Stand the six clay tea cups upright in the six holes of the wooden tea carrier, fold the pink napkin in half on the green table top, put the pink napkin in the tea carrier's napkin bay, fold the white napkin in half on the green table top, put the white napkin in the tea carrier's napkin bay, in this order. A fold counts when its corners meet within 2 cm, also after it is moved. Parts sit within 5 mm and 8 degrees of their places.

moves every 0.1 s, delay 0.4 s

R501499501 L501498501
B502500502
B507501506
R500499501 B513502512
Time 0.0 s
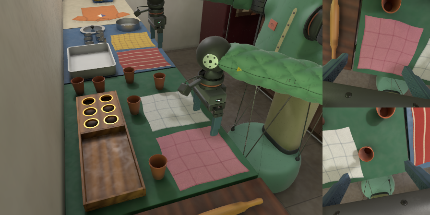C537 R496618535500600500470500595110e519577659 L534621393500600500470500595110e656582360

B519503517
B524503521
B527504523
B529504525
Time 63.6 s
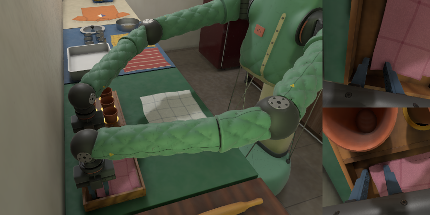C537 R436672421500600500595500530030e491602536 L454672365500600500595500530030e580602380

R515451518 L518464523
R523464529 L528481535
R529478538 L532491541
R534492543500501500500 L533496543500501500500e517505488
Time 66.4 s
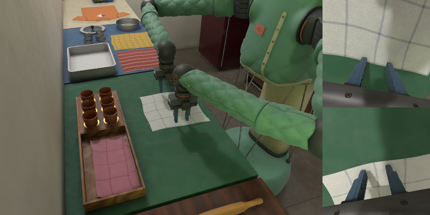C537 R507672511500600500596500526038e487603634 L523671453500600500596500526038e609605361

R501498499 L501499499
hold
R501498499 L502499499
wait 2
R501500500
R501505500 L500504500
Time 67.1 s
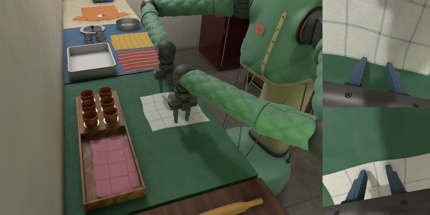C537 R507671510500600500596500526038e487603634 L523671453500600500596500526038e609605361

R501510500 L500510500
R501510500500501500500 L501512500500501500500
R501508500 L501509500
R501504500 L501505500
R501503500500500500490 L501503500500499500490
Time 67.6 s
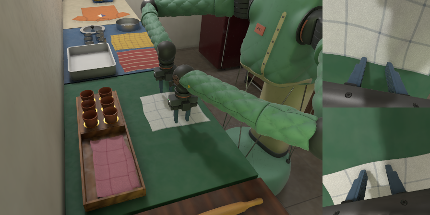C537 R507672510500600500596500526038e487604634 L523672452500600500596500526038e609606361

R501502500500499500500 L501502500
R500502500500498500490 L501502500500498500490
R500502500500499500490 L501502500500499500490
R500501500500501500490 L501501500500501500490
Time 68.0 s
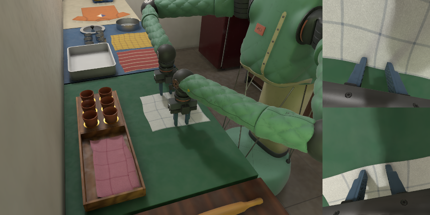C537 R507676510500600500597500525038e487606634 L523676452500600500597500525038e609608362

R501501500500500500490 L501501500500500500490
R501501500500499500493 L501501500500499500490
R501501500500500500495 L501501500500500500490
R501500500500501500500 L501501500500501500491
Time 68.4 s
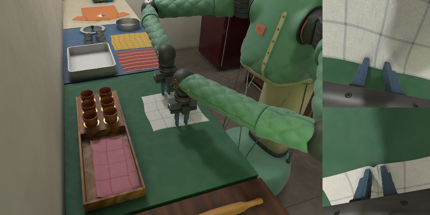C537 R507676510500600500596500527019e487606634 L523676452500600500596500527028e609608362

R501500501500500500500 L502501500500500500495
R501501501500499500500 L502501500500499500500
hold
hold
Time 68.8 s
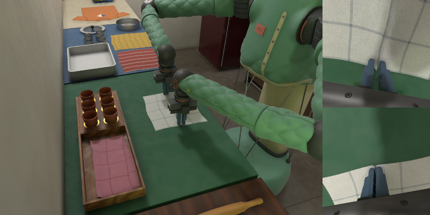C537 R507676510500600500596500527002e487606634 L523676452500600500596500527009e609608362

R504493501 L505493501
R509483502 L509483502
R515469504 L515469504
R521459505 L521458506
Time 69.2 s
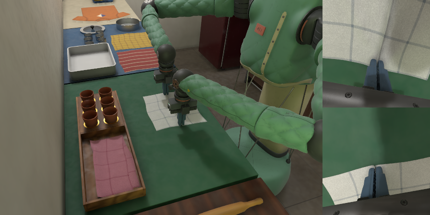C537 R507676510500600500596500527002e487606634 L523676452500600500596500527002e609608362

R524453506 L523453507
R524452506e497478497 L523453506e505477495
R523453506501500500500 L523453506
R521456505 L522455506
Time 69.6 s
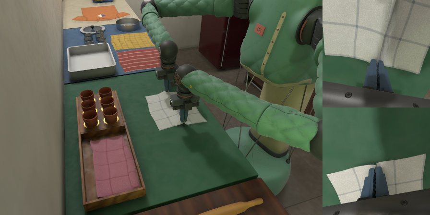C537 R510669511500600500596500527002e487603634 L526669453500600500596500527002e611605361

R517466504 L517466505
R510480502 L509480503
R500495499 L499494500
R489506497 L489507497
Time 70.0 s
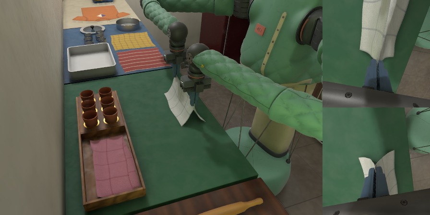C537 R520649514500600500596500527002e486594635 L536649456499600500596501527002e614595358

R477517494 L478518494
R469525492e500511501 L469525492
R465529491 L465528491e484515509
R464528491 L465528491e483514510
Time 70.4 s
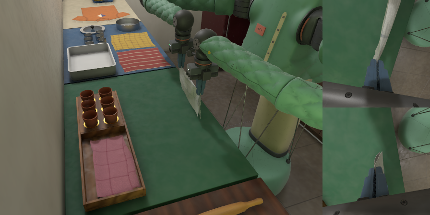C537 R524640515500600500596500527002e486590634 L540640457500600500596500527002e615591357

R465527491 L465527491e483513510
R465529491 L464529490
R464528490 L464529490
R464528490 L465528490
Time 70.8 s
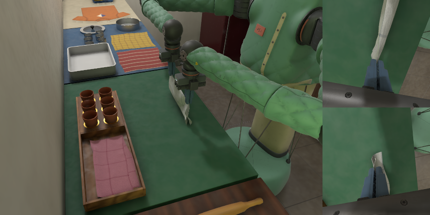C537 R512650511500600501596499527002e486594634 L527650454501600500596499527002e610596360

R465528490 L464528490
R467525491 L467526491
R475520493 L475520493e484510512
R484512495499500501526 L484512495500500501521
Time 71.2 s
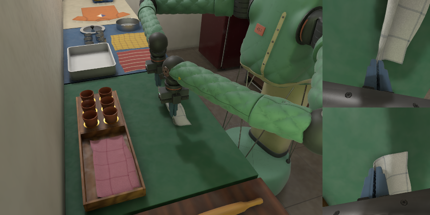C537 R496662507500600501596499527002e486599632 L512663450501600500596499527002e604602364

R493504498 L493505498
hold
L501500500
R501498499 L501499500
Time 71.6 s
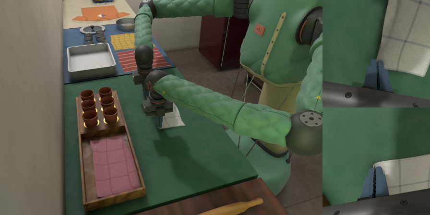C537 R482674503501600501596499527002e485604628 L498674446501600500596499527002e597607369

R500494499 L500494500
R500488499 L500488499
R500486499 L499486499
R500488499500500500504 L500488500499500500509
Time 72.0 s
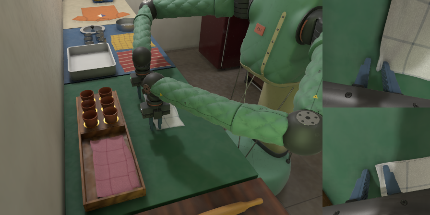C537 R480675503500600500596500527028e485605628 L496675445500600500596500527023e596607369

R500492500 L500492500
R500495500 L500495500
R501497500
L501498500
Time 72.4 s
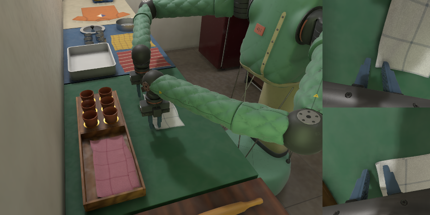C537 R479672502500600500596500527028e485603628 L495672445500600500596500527023e596606369

hold
hold
hold
hold
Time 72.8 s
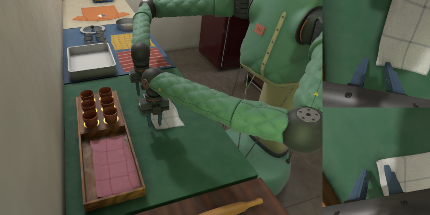C537 R479670502500600500596500527032e485602628 L495670445500600499596500527032e595605369

L500494494
L497488486
L494479475
L491473466501500500475
L489472460e505486495
L488476455500500500500
L487483452
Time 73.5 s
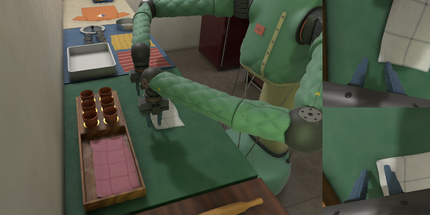C537 R479670502500600500596500527032e485602628 L494668442500600499596500527032e596604369

L487490450
L487495450
L486497450e498499501
L486498450e497500502
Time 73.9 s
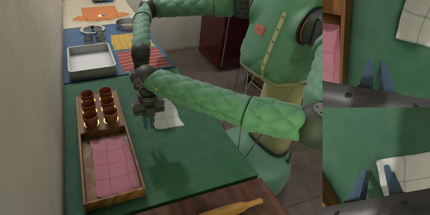C537 R479670502500600500596500527032e485602628 L489657426500600500596500527004e600597365

L487498450e495500503
L487499449
L487501452
L488514459
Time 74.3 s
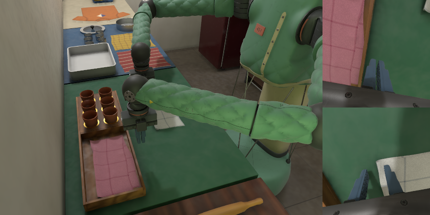C537 R479670502500600500596500527032e485603628 L483655403501600500596499527004e603596363

L490528469
L493532480
L497528490e488514509
L500521497
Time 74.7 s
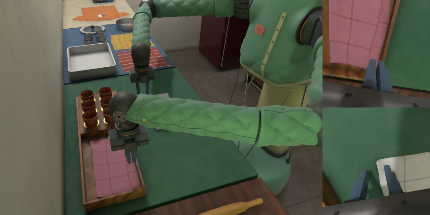C537 R479670502500600500596500527032e485603628 L477656381501600500596499527004e603595364

L501514500
L501507501
hold
hold
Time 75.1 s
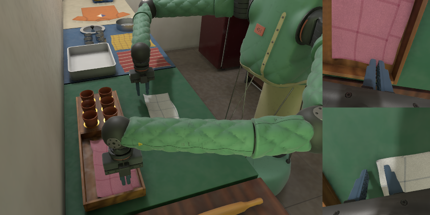C537 R479670502500600500596500527032e485602628 L474668371501600500596499527004e600601365

hold
L501499501
hold
L501499502
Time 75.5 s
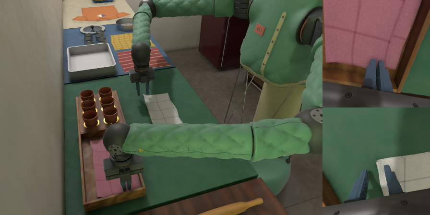C537 R479670502500600500596500527032e485602628 L474672371500600500596500527004e600602366

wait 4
L500500501
L501500502
L504500504
L507501506
L508500506
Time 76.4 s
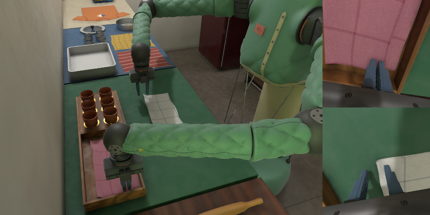C537 R479670502500600500596500527032e485602628 L474673372500600500596500527004e600602366

L508500506
L508500506
L506500505
hold
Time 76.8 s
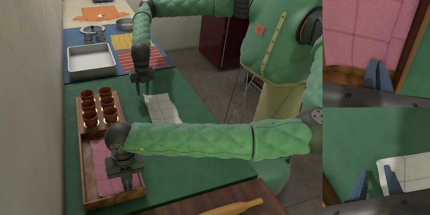C537 R479670502500600500596500527032e485602628 L475673373500600500596500527004e601603365

L502500501
hold
hold
L501496501
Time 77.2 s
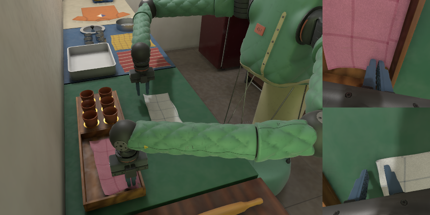C537 R479670502500600500596500527032e485602628 L477673375500600500596500527004e603603364

L501490501
L499479500
L498472499
L498473499
L498479500
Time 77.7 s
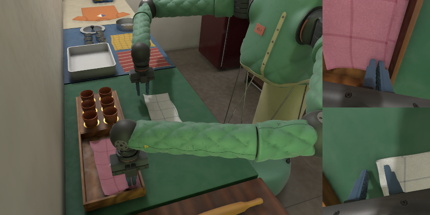C537 R479670502500600500596500527032e485602628 L477672375500600500596500527004e603603364

L499488500
hold
hold
hold
